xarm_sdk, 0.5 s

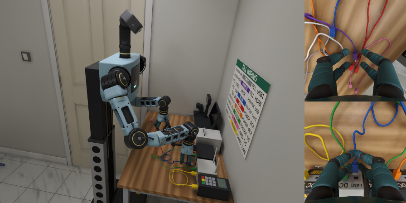R 455 -158 50, 0 0 -100, 0 100 0, 0, tips 19 -4 131, 19 6 131, -19 12 131, -19 -14 130. L 291 100 75, 0 1 -100, -90 -43 -1, 26, tips 18 21 131, 19 -21 131, -19 -21 131, -19 21 131. Base. Camera 367 -1021 798, -13 90 -41, 98 17 6
right.set_servo_cartesian([455.3, -158.3, 49.9, -179.8, 0.0, -179.7])
right.set_gripper_position(0)
right.move_thumb(19.3, -4.3, 131.5)
right.move_index(18.6, 5.6, 130.8)
right.move_middle(-18.6, 12.5, 130.6)
right.move_ring(-18.6, -13.7, 130.4)
left.set_servo_cartesian([290.8, 99.7, 75.5, -179.7, 0.2, -64.8])
left.set_gripper_position(199)
left.move_thumb(18.4, 21.0, 131.4)
left.move_index(18.6, -21.4, 130.9)
left.move_middle(-18.6, -21.1, 131.1)
left.move_ring(-18.6, 21.2, 131.1)
base.move(0.0, 0.0, 0.0)

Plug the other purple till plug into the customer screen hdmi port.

right.set_servo_cartesian([467.4, -157.4, 48.6, -179.7, 1.1, -176.3])
right.move_thumb(19.0, 25.8, 109.6)
right.move_index(18.6, -34.4, 97.9)
right.move_middle(-18.6, -28.0, 100.6)
right.move_ring(-18.6, 26.1, 101.5)
left.set_servo_cartesian([291.2, 99.7, 75.4, -179.7, 0.2, -64.7])
left.set_gripper_position(201)
left.move_thumb(18.3, 21.1, 131.4)
left.move_index(18.6, -21.1, 130.9)
left.move_middle(-18.6, -21.9, 130.9)
left.move_ring(-18.6, 20.9, 131.0)
base.move(0.1, 0.0, 0.0)
